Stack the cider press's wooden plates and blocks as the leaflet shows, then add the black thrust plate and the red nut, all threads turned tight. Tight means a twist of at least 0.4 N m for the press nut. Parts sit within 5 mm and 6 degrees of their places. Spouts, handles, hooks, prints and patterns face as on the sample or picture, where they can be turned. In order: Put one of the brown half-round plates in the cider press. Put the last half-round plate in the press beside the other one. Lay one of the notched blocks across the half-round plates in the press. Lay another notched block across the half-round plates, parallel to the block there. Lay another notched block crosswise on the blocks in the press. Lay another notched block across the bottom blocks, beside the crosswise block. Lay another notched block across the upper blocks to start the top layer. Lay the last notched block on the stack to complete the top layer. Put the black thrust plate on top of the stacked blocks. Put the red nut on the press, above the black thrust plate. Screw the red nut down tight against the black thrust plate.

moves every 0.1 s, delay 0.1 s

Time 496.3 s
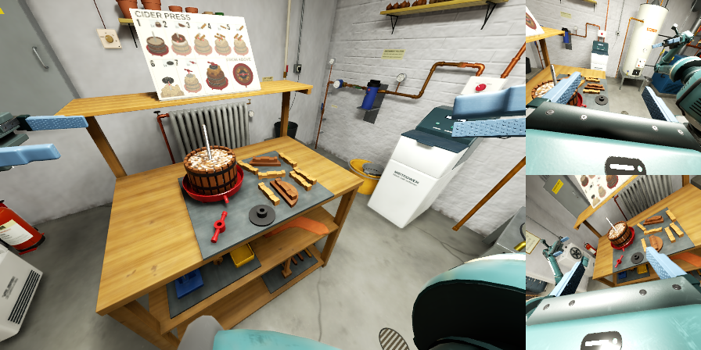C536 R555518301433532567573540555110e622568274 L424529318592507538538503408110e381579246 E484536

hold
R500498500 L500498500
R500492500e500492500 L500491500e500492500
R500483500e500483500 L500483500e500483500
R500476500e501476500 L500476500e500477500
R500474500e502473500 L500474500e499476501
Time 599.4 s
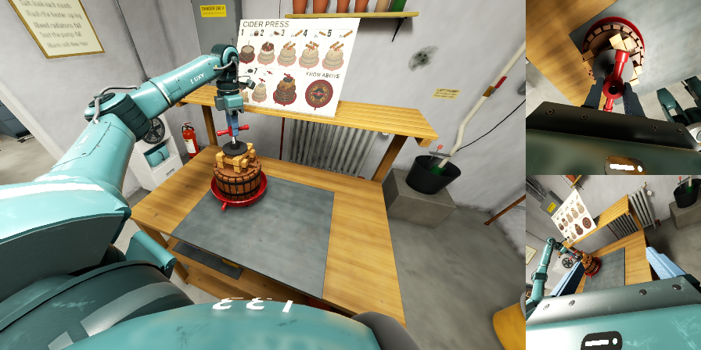C541 R591517236505532595590540482110e616567169 L475572392499600499546500411034e429536337 E532540

hold
L500503500
L500508500
L500510500
L500510500
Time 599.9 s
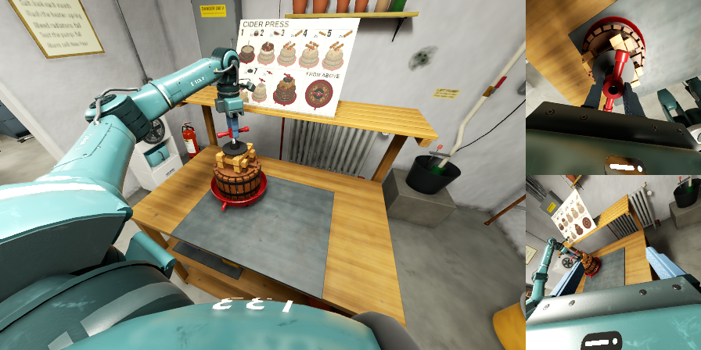C541 R591517236505532595590540482110e616567169 L475575392499600499546500411034e428537337 E532540

L500510500
L500509500
L500505500
hold
hold
L500504501500513500500
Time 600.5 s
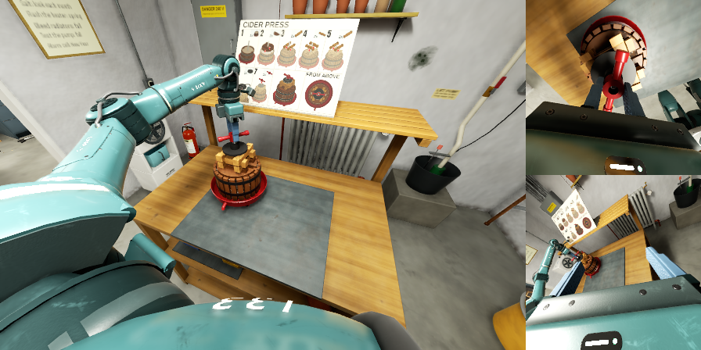C541 R591517236505532595590540482110e616567169 L475578392499600499546500411034e428538337 E532540

L500504501500527500500
L500503501500540500500
L500503501500548500500
L501503500500553500500
L501502500499553500500
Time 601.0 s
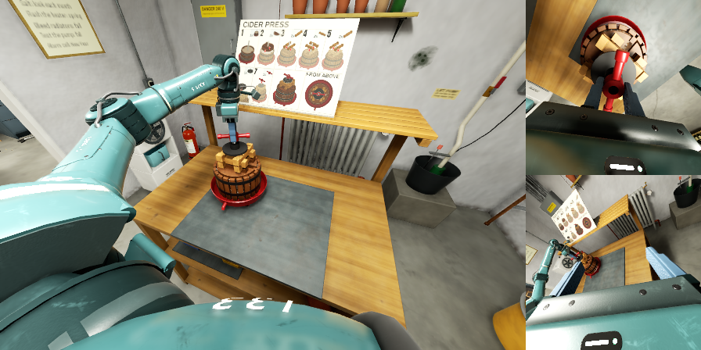C541 R591517236505532595590540482110e616567169 L475578392499600500477500403034e427538337 E532540

L501502500499545500500
L501503500499535500510
L500503500499520500509
L500502500
hold
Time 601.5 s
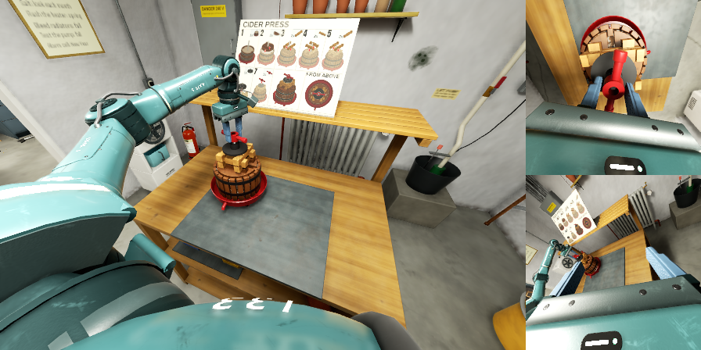C541 R591517236505532595590540482110e616567169 L475578392499600500432499426043e427539337 E532540

hold
hold
hold
L500493500e500494499
L500486499
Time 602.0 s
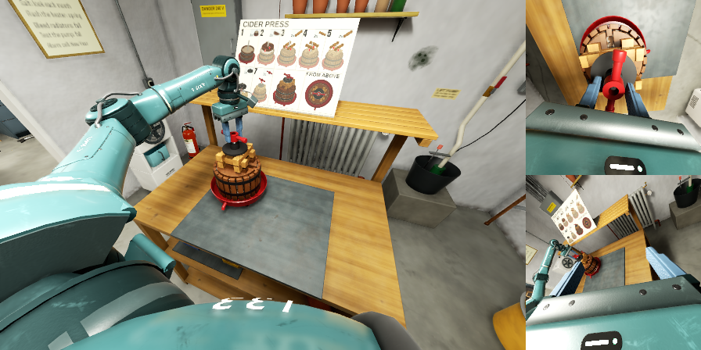C541 R591517236505532595590540482110e616567169 L475577392499600499432499426043e428537337 E532540

L500481499500500499500
L500481499500500499460
L496488495500497499460
L493494489500493500461
L489498486500490500500
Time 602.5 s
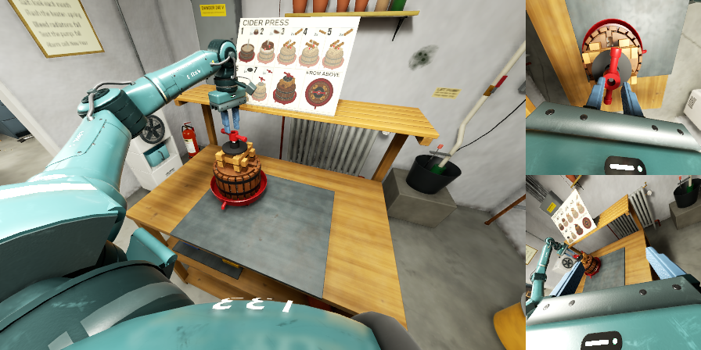C541 R591516236505532595590540482110e616566169 L474569390500600499436500423021e426534336 E532540

L488498484500489500500
L489501485500489500500
L490506489500488500500
L493514496500487500500
L494521504500487500500
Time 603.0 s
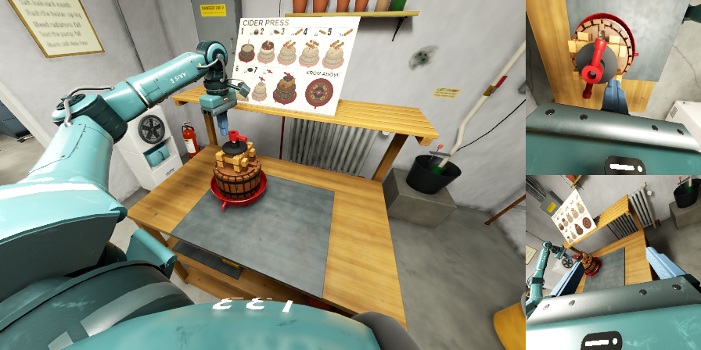C541 R591516236505532595590540482110e616566169 L468572384500600500456500410000e417536332 E532540

L494519513500486500500
L493513522499484500500
L498506528500485500500
L505502531500487500500
L515500528500488500500
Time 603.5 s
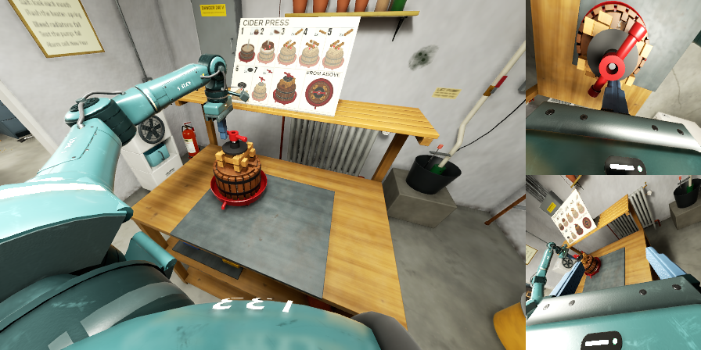C541 R591516236505532595590540482110e616566169 L467577395500600499478499402000e424537336 E532540

L524500522500487500500
L531500511501487500500
L534500499501487500500
L530500485501488500500
L522500475500488500500
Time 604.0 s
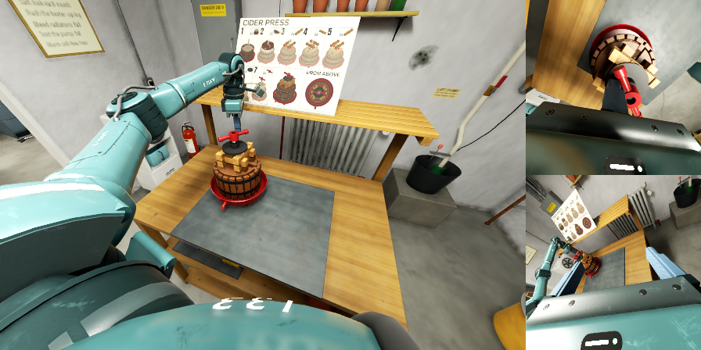C541 R591516236505532595590540482110e616566168 L482578398500600500501500400000e437537339 E532540

L508500469500488500500
L498500467500487500500
L484501471500487500500
L475501479500487500500
L468501491499487500500
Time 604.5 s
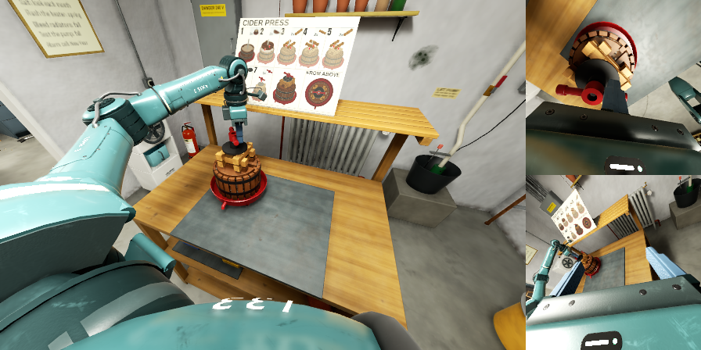C541 R591516236505532595590540482110e616566169 L479578384500600501524501403000e423539335 E532540

L467501503499487500500e480496490
L472501516499488500500e491496495
L479500525500488500500
L491501531500487500500
L504501533500487500500
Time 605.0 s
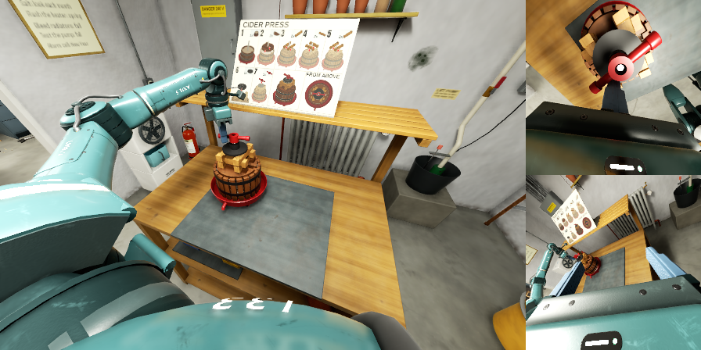C541 R591517236505532595590540482110e616567169 L466579392500600499546499411000e421539334 E532540

L517501528500488500500
L526500520501488500500
L532500508501487500500
L532500496501487500500
L528501484500488500500
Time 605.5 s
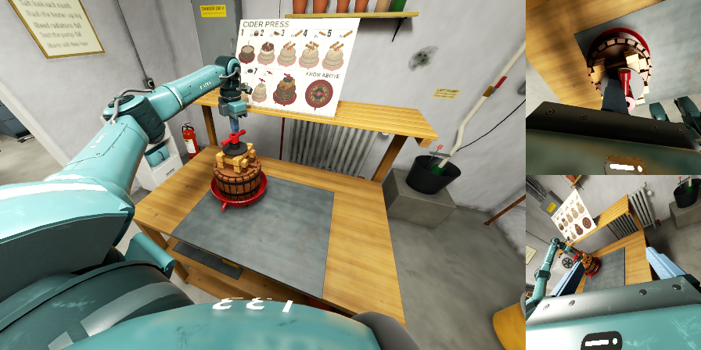C541 R591517236505532595590540482110e616567169 L479579400500600500565500424000e436538339 E532540

L521501474500488500500
L508500468500487500500
L495500467500487500500
L482501472500487500500
L474501480499487500500
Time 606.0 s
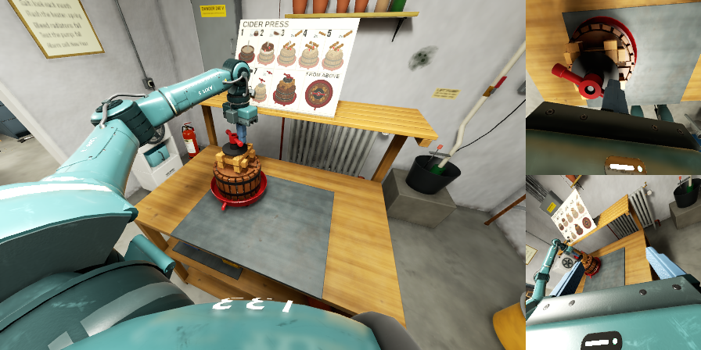C541 R591517236505532595590540482110e616567169 L481580385500600501581501441000e426540336 E532540

L468500493499487500500
L468500505499488500500
L473501517500488500500
L480501526500487500500
L493501532500487500500
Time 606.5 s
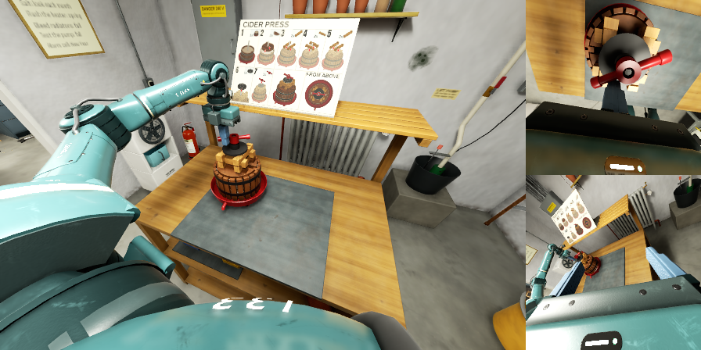C541 R591517236505532595590540482110e616567169 L467580389500600500592500461000e419540333 E532540

L506501532500488500500
L518501528500488500500
L527501519500487500500
L532500507501487500500
L533500495501487500500
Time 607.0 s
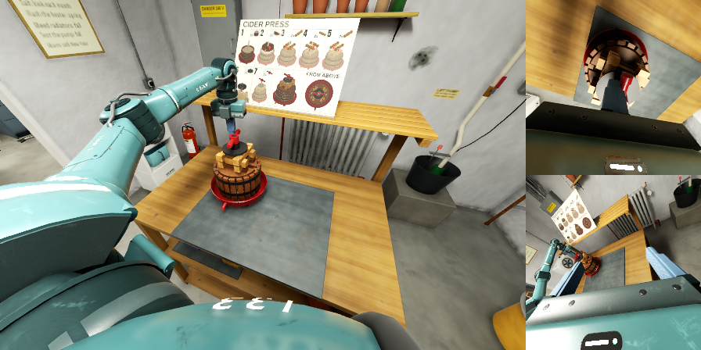C541 R591517236505532595590540482110e616567169 L476581400500600499599500484000e435539339 E532540

L527500482501488500500
L519501474500488500500
L509500474500490500500
L502499479500492500500
L499495490499493500500
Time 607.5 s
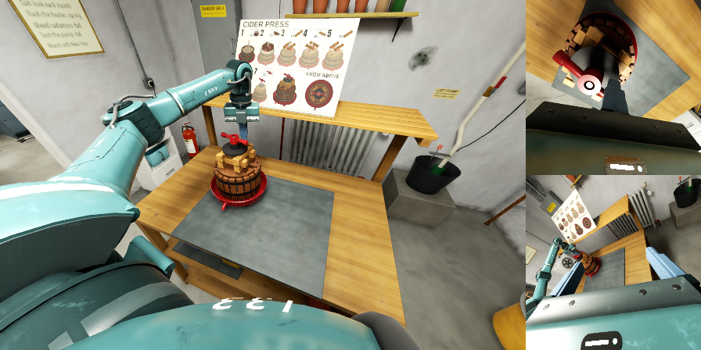C541 R591517236505532595590540482110e616567169 L484580390500600500600500503000e432541338 E532540

L500489499499493500500
L501481503500493500500
L500478502500494500540
L492483502500494500540
L484492503500493500540
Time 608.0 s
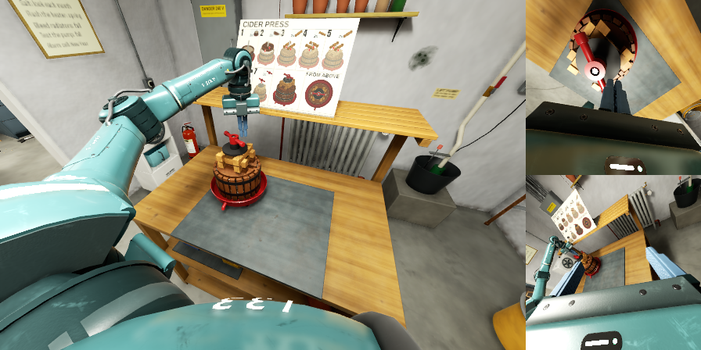C541 R591517236505532595590540482110e615567169 L482572390500600500599500516015e432537339 E532540

L479499504500493500535
L481501504500494500500
L486501503500496500500
L493500502500498500500
L497500501500499500500
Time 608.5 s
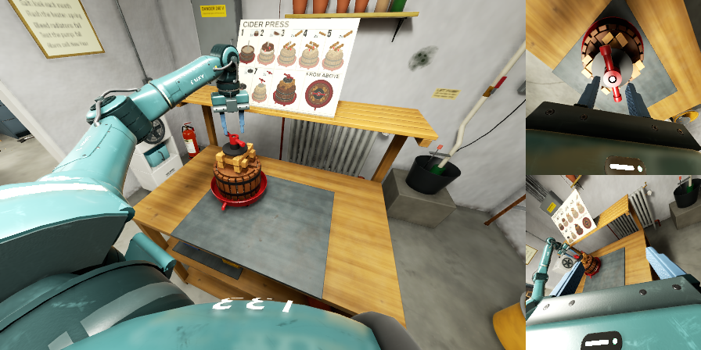C541 R591517236505532595590540482110e616567169 L476572392500600500597500524046e428538337 E532540

hold
hold
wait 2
L500505500500502500500
L500510500499504501500
L500514501499504501500
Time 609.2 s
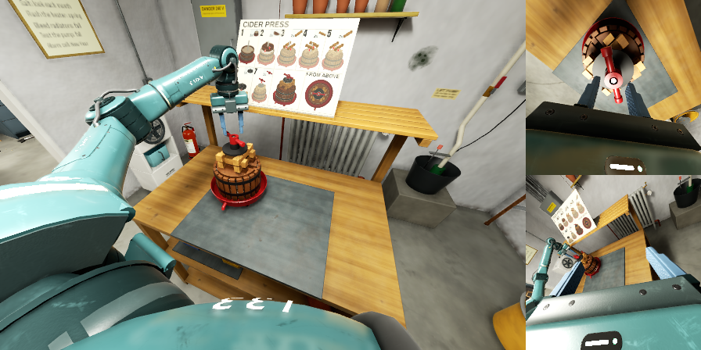C541 R591517236505532595590540482110e616567169 L475574392500600499598501522046e428538337 E532540

L501515501
L500515500e496503498
L499512500500501500460e497501498
L500506500500507500460
L501502500500512500460
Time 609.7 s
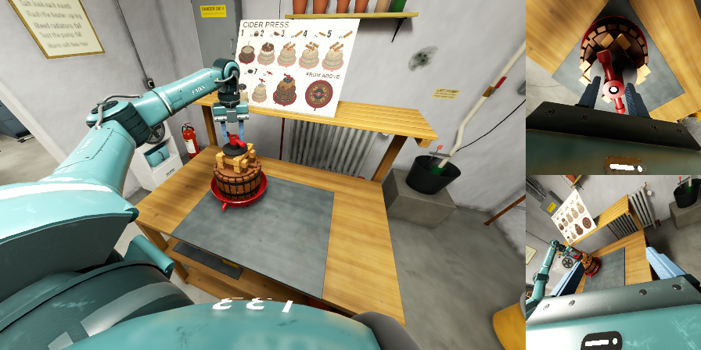C541 R591517236505532595590540482110e616567169 L475580392499600499599501516036e427539337 E532540

L501499500500510500464
L500499500500506500500
L500499500500511500500
L500499500500520500500
L500499500500531500500
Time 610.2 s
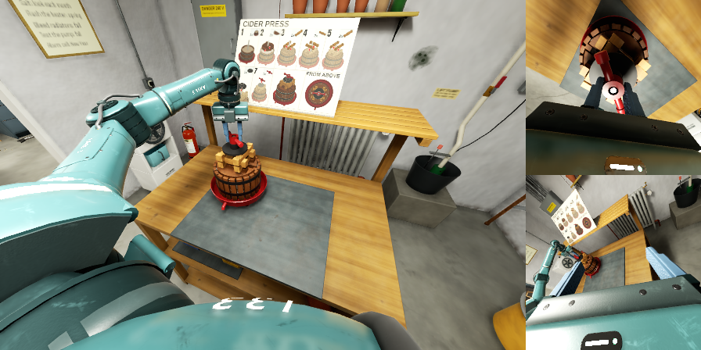C541 R591517236505532595590540482110e616567169 L475580392499600499600501493034e427539337 E532540

L500499500500538500500
L500499500500541500500
L500500500500542500500
L500500500500542500500
L500500500500541500500
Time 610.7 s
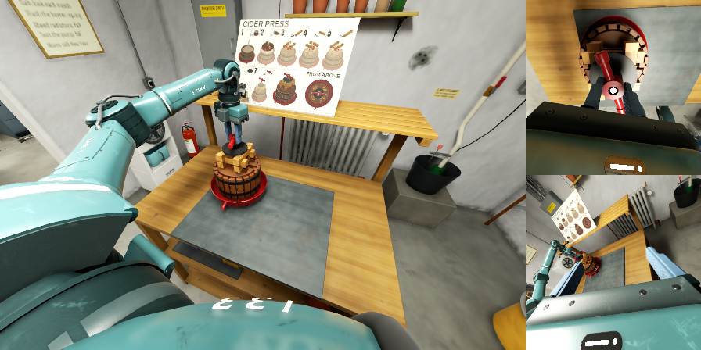C541 R591517236505532595590540482110e616567169 L475580392499600500570500428034e427540337 E532540

L500499500499535500500
L500499500499528500500
L500499500499517500500
hold
hold
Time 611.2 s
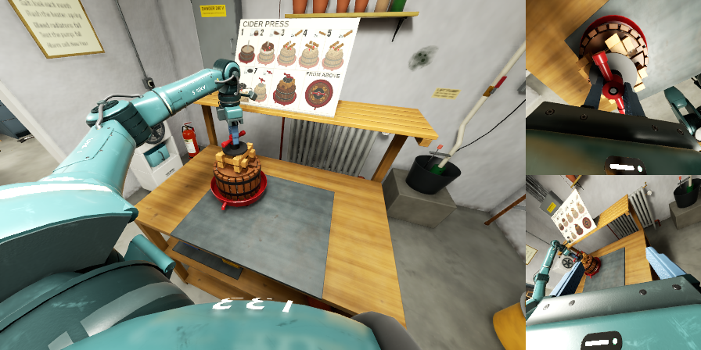C541 R591517236505532595590540482110e616567169 L475580392499600499536500407034e427539337 E532540

hold
L500499500500506499500
L500499500500511499500
hold
L500500500500504500500
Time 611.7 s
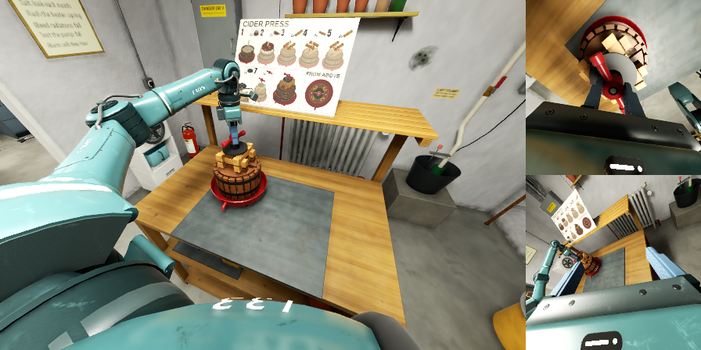C541 R591517236505532595590540482110e616567169 L475580392499600499527500404034e427540337 E532540

hold
L500500500500501500500
L500500500500502500500
L500500500500509500500
L500500500500516500500
L500500500500514500500
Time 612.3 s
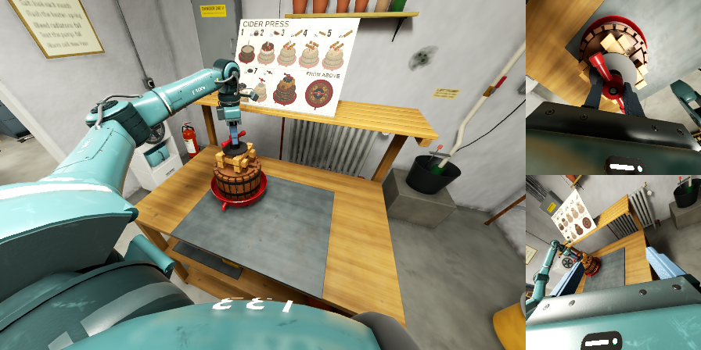C541 R591517236505532595590540482110e616567169 L475580392499600499520500402033e427540337 E532540

hold
hold
L500500500500503500513
hold
hold
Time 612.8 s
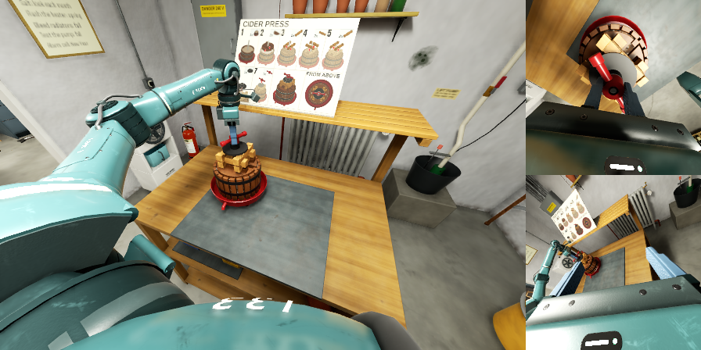C541 R591517236505532595590540482110e616567169 L475580392499600499512500401041e427540337 E532540

hold
L500498500
L500491500
L500483499
L500476498
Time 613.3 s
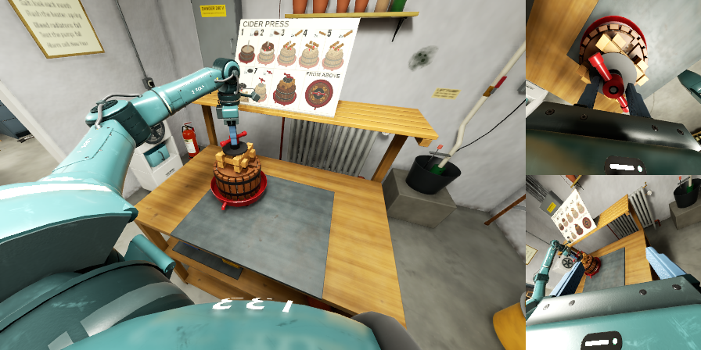C541 R591517236505532595590540482110e616567169 L475578392499600499511500401046e428538337 E532540

L500473495
L500474485
L500479473
L500485460
L500489451e473497487
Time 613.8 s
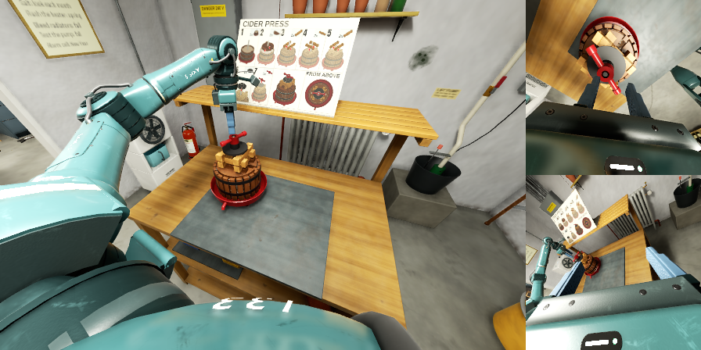C541 R591517236505532595590540482110e616567169 L475566384499600500511500401046e423535335 E532540

L500492449
L500493452
L500495464
L500497476
L500499488
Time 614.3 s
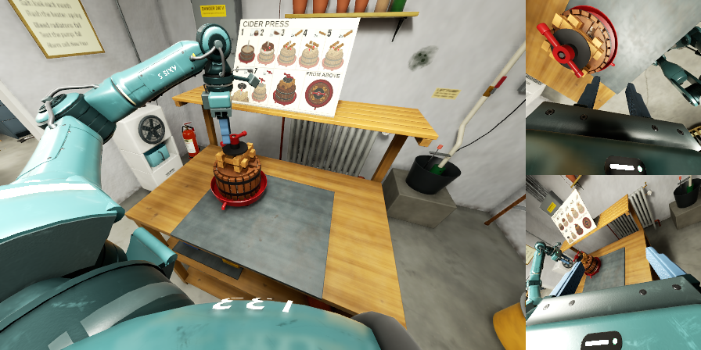C541 R591517236505532595590540482110e616567169 L475562361499600500511500401046e413535330 E532540

hold
hold
L500500500
hold
hold
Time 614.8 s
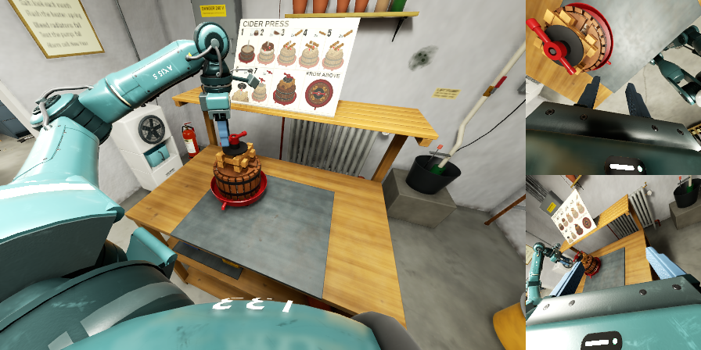C541 R591517236505532595590540482110e616567169 L475561359499600500511500401046e413535329 E532540

hold
hold
hold
hold
hold
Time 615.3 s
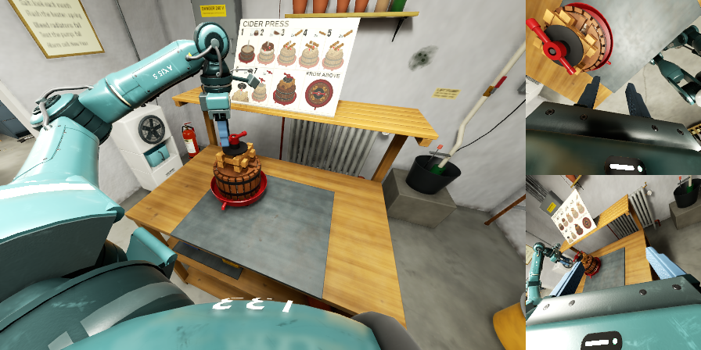C541 R591517236505532595590540482110e616567169 L475561359499600499511500401046e413535329 E532540

done
